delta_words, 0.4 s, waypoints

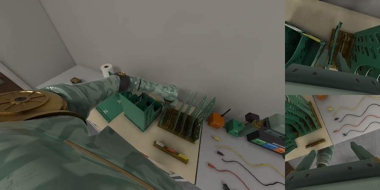R 415 354 94, 0 100 0, 81 0 -59, 110. L 186 595 420, 11 97 22, 89 0 -46, 28. Base. Head 36 48. Camera 740, 0 74 67, 100 0 0

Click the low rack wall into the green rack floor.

R right 0 L down 56 away 1 tipaway 0
